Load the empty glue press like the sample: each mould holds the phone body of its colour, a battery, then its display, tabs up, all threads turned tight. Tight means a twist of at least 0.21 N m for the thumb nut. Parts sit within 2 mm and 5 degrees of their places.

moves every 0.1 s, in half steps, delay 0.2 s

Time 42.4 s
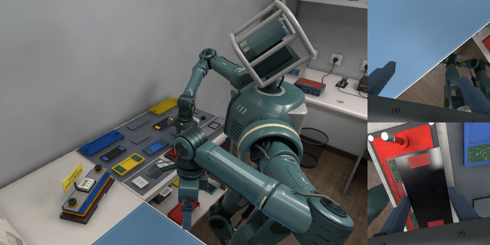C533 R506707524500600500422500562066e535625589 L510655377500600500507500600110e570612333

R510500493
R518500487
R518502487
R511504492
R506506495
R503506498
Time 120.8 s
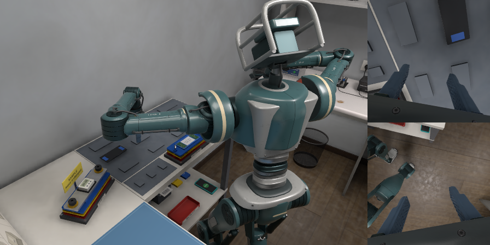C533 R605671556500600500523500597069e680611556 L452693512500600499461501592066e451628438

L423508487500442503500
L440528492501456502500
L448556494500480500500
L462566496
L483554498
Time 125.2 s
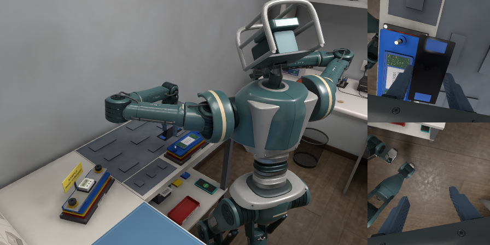C533 R605671556500600501523499597069e680611556 L493692521499600499422500563053e449624459

L550540510e513506558
L520540503502500499500e505510524
L503524500
hold
hold
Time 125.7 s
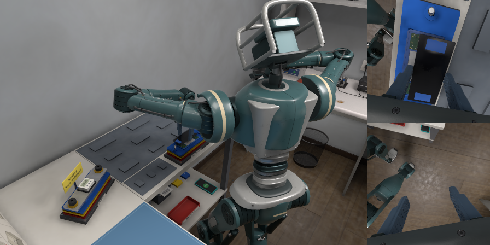C533 R605671556500600501523500597069e680611557 L508700524500600500423500563053e452625478

hold
L508500494
L518502487
L516504488
L511504492
L506504495
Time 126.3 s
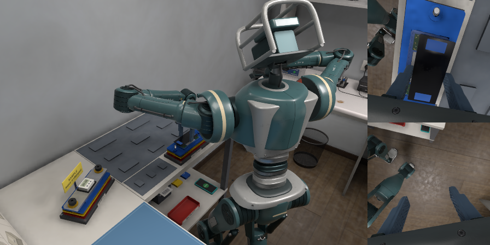C533 R605671556500600500523500597069e680611556 L510701522500600500423500563053e452625478

L502506499
L500506500
L500506500
hold
hold
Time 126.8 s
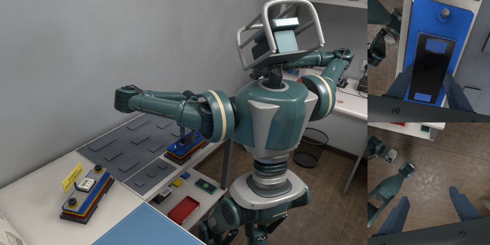C533 R605671556500600500523500597069e680611556 L512702521500600500423500564053e453626479

hold
L500500500500500500510
hold
hold
hold
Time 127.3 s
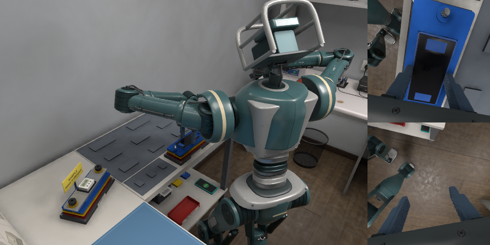C533 R605671556500600501523500597069e680611556 L512703521500600500423500564058e453626479

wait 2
L500484500
L500458500
L495432494
L485412484
L474406472
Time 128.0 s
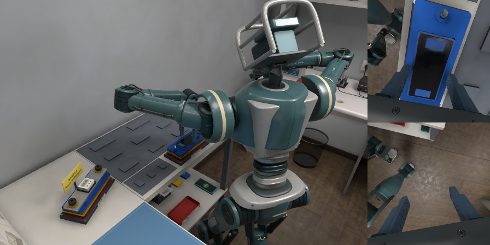C533 R605671556500600500523500597069e680611556 L511698521500600500423500563063e452625478

L463414457
L461430457
L471452467
L483474480
L492490493
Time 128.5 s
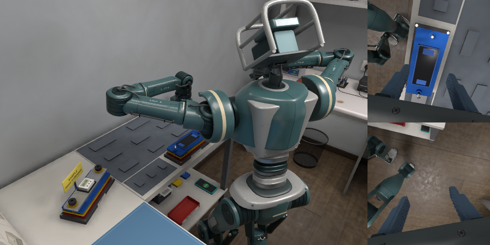C533 R605671556500600500523500597069e680611556 L504675513500600500423499563063e450619461

hold
L500500500
hold
B500500502
B500500510
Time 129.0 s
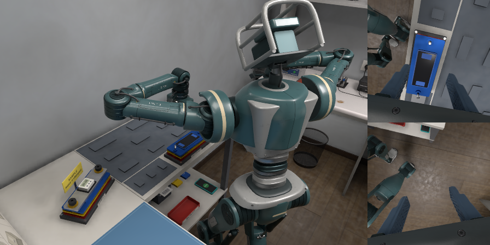C533 R605671556500600500523500597069e680611556 L502672511499600500423500563063e450619456

B500500522
B500500533
B500500544
B500500553
B500500561
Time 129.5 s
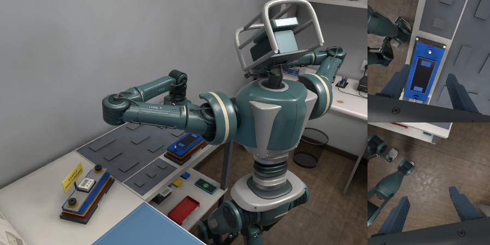C533 R598671557500600500515500599069e674611562 L498672504499600500418500557063e450619448

B500500568
B500500571
B500500575
B500500576
B500500577
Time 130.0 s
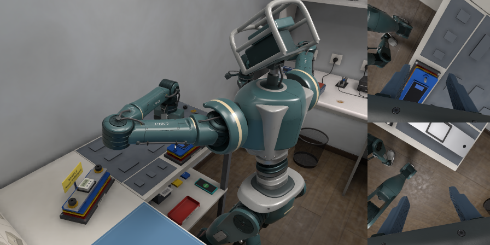C533 R574671557500600500490500599069e648611581 L491672481500600500406500535063e458619416

B500500574
B500500570
B500500564
B500500556
B500500549
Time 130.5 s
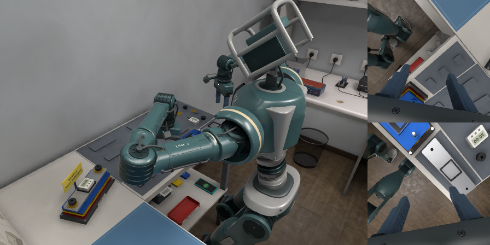C533 R548671551500600500462500593069e613611594 L490672454500600500400500507063e477619383

B500500539
B500500527
B500500515
hold
hold
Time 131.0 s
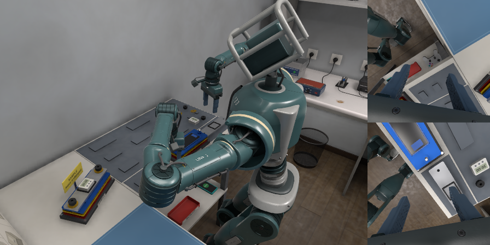C533 R536671544500600500449500586069e590611597 L493672440500600500400500492063e493619366

L484488499500516500500 B500500500
L467476499500534500500
L454464499500550500500
L444456499500560500500
L440454500500564500500
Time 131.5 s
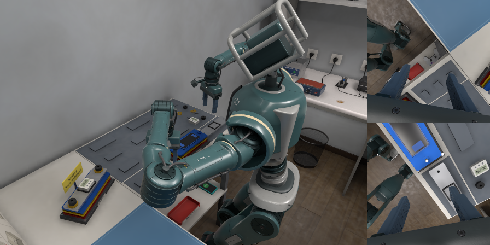C533 R536671544500600500448500586069e589611597 L488669440500600499400500509063e494619365

L443458500500560500500
L457468499500546500500
L472480499500530500500
L484490499500516500500
L497496500500506500500
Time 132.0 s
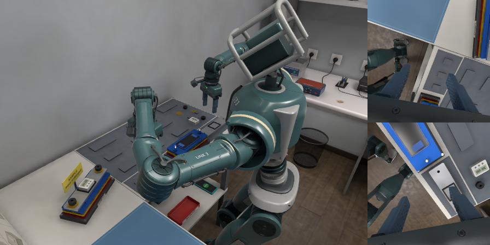C533 R535671544500600500448500586069e589611597 L474658440500600500417500556063e492617368

hold
L500500500
R502502503500498500503 Le503492498
R509516518500492500500
R517534540500484500500
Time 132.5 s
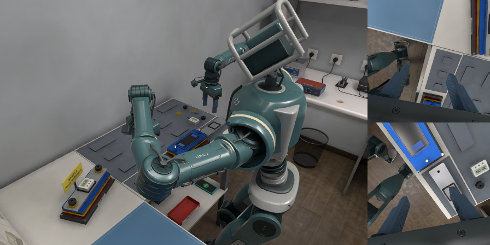C533 R536671544499600500448500586070e589611597 L473657440500600500420500560063e491616368

R527550560500476500500
R532562571500470500500
R534568569500466500500
R532574566500466500500
R524582552500476500500
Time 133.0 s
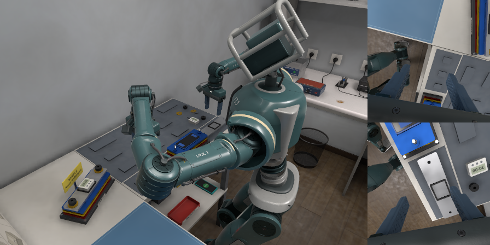C533 R542683558499600500432500573072e603621599 L473657440500600500420500560063e492615368

R516588535
R509572518
R504548505500500500500
R500524500
hold
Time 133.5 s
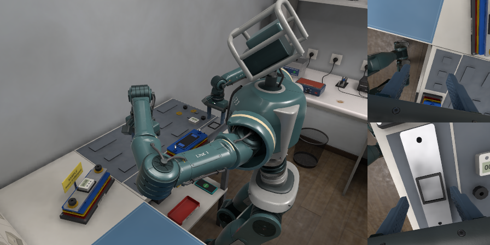C533 R547703569500600499422500563072e614629598 L473657440500600500420500560063e492615368

hold
hold
hold
R497514502
R495526506500498500500
R496528505
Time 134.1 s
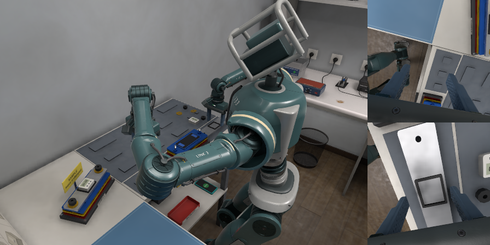C533 R546706569499600499422500563072e613629598 L473657440500600500420500560063e492615368

R500524503
R500514500
hold
hold
R500500500500500500477
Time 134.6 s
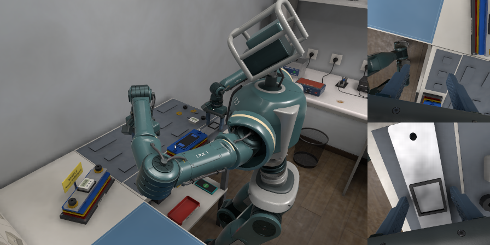C533 R546712570500600499422500562072e610630599 L473657440500600500420500560063e492615368

hold
hold
hold
R500500500
hold
hold
